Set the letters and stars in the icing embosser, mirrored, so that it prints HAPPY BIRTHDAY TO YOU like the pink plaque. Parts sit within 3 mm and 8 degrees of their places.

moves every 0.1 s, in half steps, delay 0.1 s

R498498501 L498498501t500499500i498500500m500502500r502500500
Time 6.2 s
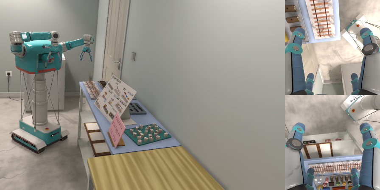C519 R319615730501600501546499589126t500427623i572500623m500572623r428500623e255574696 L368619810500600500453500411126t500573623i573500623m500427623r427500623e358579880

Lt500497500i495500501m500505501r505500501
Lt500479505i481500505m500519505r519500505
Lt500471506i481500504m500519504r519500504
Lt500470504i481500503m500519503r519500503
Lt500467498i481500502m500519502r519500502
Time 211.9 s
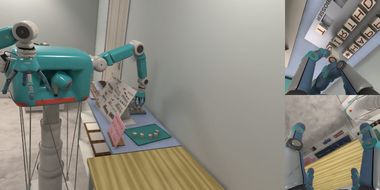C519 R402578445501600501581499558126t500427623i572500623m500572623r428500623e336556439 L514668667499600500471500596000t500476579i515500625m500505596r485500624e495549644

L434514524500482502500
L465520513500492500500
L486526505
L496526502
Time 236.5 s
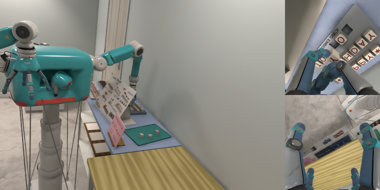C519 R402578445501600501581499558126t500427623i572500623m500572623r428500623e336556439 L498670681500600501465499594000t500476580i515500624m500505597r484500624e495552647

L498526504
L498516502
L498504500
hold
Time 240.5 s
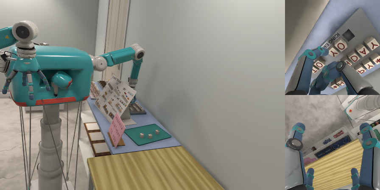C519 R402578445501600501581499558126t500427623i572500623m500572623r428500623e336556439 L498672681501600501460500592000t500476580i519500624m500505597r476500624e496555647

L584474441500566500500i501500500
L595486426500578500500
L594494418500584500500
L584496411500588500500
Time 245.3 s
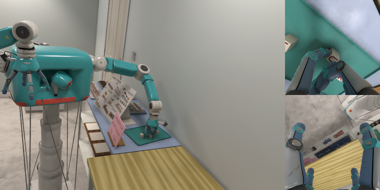C519 R402578445501600501581499558126t500427623i572500623m500572623r428500623e336556439 L539679572500600500547500412000t500476580i515500625m500505597r485500625e510589627

L500450502
L499450508498496500500
L499460530498480500500
L499474558500464500500
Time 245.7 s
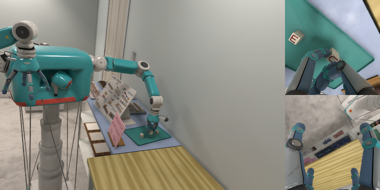C519 R402578445501600501581499558126t500427623i572500623m500572623r428500623e336556439 L539670573500600500548500412000t500476580i515500625m500505597r485500625e510582629

L496486590500444500500
L493492616500428500500
L492494628500420502500
L490496630500416500500
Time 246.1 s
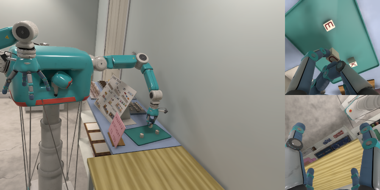C519 R402578445501600501581499558126t500427623i572500623m500572623r428500623e336556439 L539667591501600500579500438000t500476580i515500625m500505597r485500625e506569638

L484498629500416500500
L480496627500416500500
L476496626500414500500
L470498626500414500500
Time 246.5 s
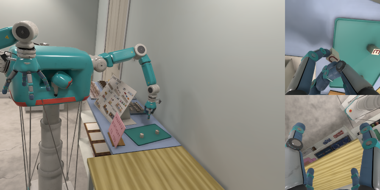C519 R402578445501600501581499558126t500427623i572500623m500572623r428500623e336556439 L535666623500600500600500507000t500476580i515500625m500505597r485500625e499551641

L462498625500414500500
L457498623500412500500
L449498618500412500500
L439498613500412500500
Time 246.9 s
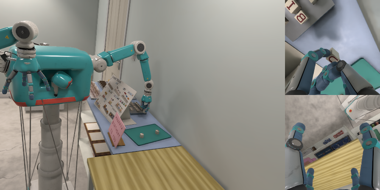C519 R402578445501600501581499558126t500427623i572500623m500572623r428500623e336556439 L528667647500600500579500561000t500476579i515500625m500505596r485500625e497548641

L430500610500414500500
L424500605500414500500
L416502601500414500500
L413504594500416502500
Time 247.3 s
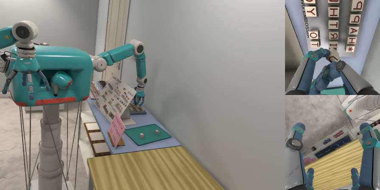C519 R402578445501600501581499558126t500427623i572500623m500572623r428500623e336556439 L513667671500600500525500597000t500476580i515500625m500505597r485500625e495549644

L418508587500424502500
L427510576502434500500
L449514552502454498500
L471518527500474500500
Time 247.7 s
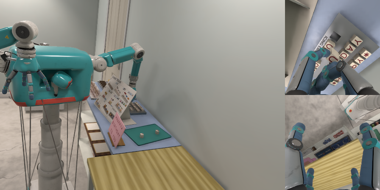C519 R402578445501600501581499558126t500427623i572500623m500572623r428500623e336556439 L496669690499600500469500595000t500476580i515500625m500505597r485500625e496557647

L489524511500490500500
L498526502
L500516498
hold
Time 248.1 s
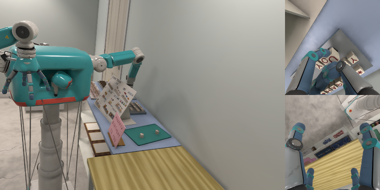C519 R402578445501600501581499558126t500427623i572500623m500572623r428500623e336556439 L492674693500600500458500591000t500476580i515500625m500505597r485500625e498564648

hold
hold
L500502500498500500500
L500504500
L500508500
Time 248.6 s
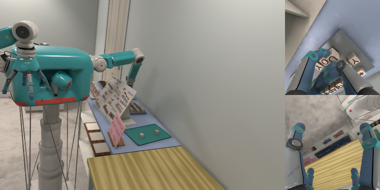C519 R402578445501600501581499558126t500427623i572500623m500572623r428500623e336556439 L492675693500600500458500591000t500476580i515500625m500505597r485500625e498565648

L500512500500498498500
L500514500
L500516500
L500514500
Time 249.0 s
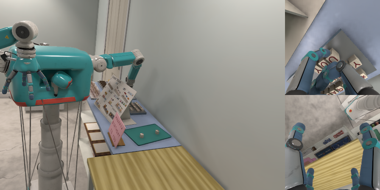C519 R402578445501600501581499558126t500427623i572500623m500572623r428500623e336556439 L492677693501600500457500590000t500476580i515500625m500505597r485500625e498568649

L500510500
L500504500i498500498r502500498
L500500500i496500497r503500497
Li495500496r504500496
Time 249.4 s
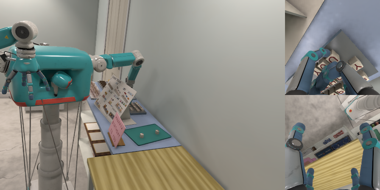C519 R401578445501600501581499558126t500427623i572500623m500572623r428500623e336556439 L492679693501600500457500590000t500476580i516500624m500505597r484500624e498569649

L500498500i492500495r507500495
Li490500495r509500496
Li488500495r512500496
Li496500497r504500498
Li499500497r500500497
Li503500498r494500499
Li504500498r492500499
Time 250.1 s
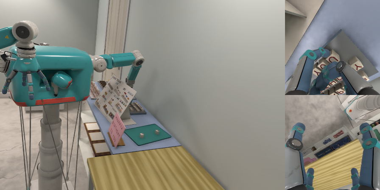C519 R402578445501600501581499558126t500427623i572500623m500572623r428500623e336556439 L492679693501600500457500590000t500476580i517500622m500505597r484500622e498569649

Li506500500r491500500
Li503500501r491500501
Li500500502r493500503
Lr498500503
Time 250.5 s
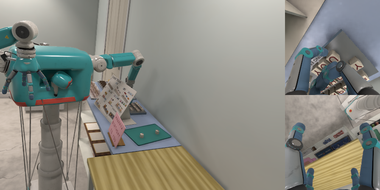C519 R401578445501600501581499558126t500427623i572500623m500572623r428500623e336556439 L492679693501600500457500590000t500476580i521500621m500505597r479500621e498569649

Li498500501r504500502
Lr508500501
hold
Li499500500
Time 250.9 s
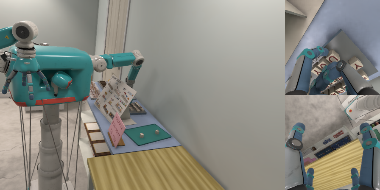C519 R402578445501600501581499558126t500427623i572500623m500572623r428500623e336556439 L492679693501600500457500590000t500476579i520500623m500505596r481500623e498569649

Lr500500499
Lr497500499
L498490500r492500499
L498476500r492500499
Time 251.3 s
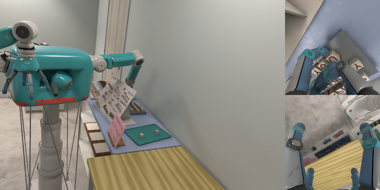C519 R402578445501600501581499558126t500427623i572500623m500572623r428500623e336556439 L492679693501600500457500590000t500476580i519500623m500505597r483500623e498569649

L500452502r496500500
L500432502i501500500r501500500
L502422500r503500501
L504420500
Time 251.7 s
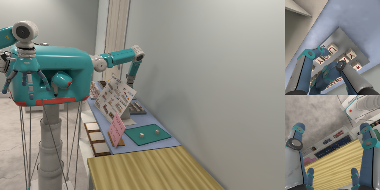C519 R402578445501600501581499558126t500427623i572500623m500572623r428500623e336556439 L492667693501600500457500590000t500476579i519500623m500505597r478500622e497560648

L508422501
L510426501
L508446499
L508468499
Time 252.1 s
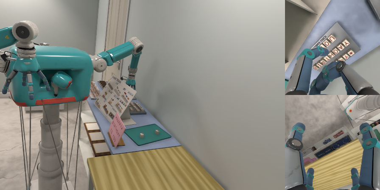C519 R402578445501600501581499558126t500427623i572500623m500572623r428500623e336556439 L494651693501600500457500590000t500476580i520500623m500505597r480500623e493545645

L506486501
L504494502
hold
hold
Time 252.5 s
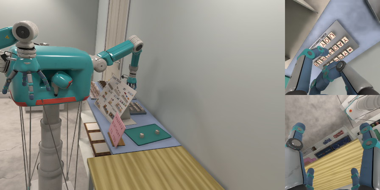C519 R402578445501600501581499558126t500427623i572500623m500572623r428500623e336556439 L495649693501600500457501590000t500476580i520500623m500505597r480500623e492542644

hold
Lt500508522i510500500m500504501r490500500
Lt500516530i518500504m500489511r482500504
Lt500515527i518500504m500489511r482500504
Lt500512518i518500502m500488510r482500502
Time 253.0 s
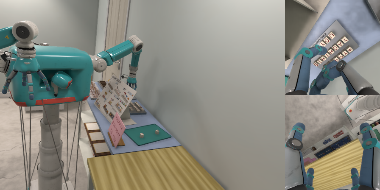C519 R402578445501600501581499558126t500427623i572500623m500572623r428500623e336556439 L495649693501600500457501590000t500477583i527500624m500502603r473500624e492542644

Lt500517521i518500500m500486508r481500500
Lt500525524i519500499m500485507r481500499
Lt500527523i518500498m500485507r482500498
Lt500531519i514500498m500484505r486500498
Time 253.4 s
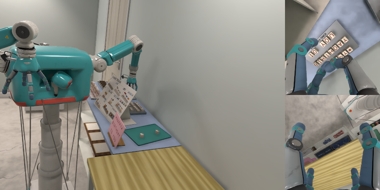C519 R402578445501600501581499558126t500427623i572500623m500572623r428500623e336556439 L495649693501600500457501590000t500494609i549500626m500483617r450500627e492542644

Lt500535511i510500498m500483504r489500498
Lt500536506i507500499m500483503r492500499
Lt500535500i506500499m500483502r494500499
Lt500532495i505500500m500485501r494500499
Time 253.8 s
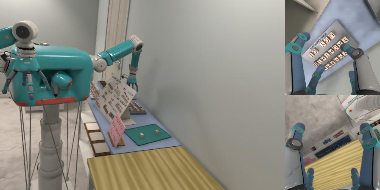C519 R402578445501600501581499558126t500427623i572500623m500572623r428500623e336556439 L495649693501600500457501590059t500537629i564500624m500465622r435500625e492542644

Lt500525494i505500500m500488501r494500499
Lt500517495i505500499m500491501
Li504500499m500493501
Lt500502499m500494501
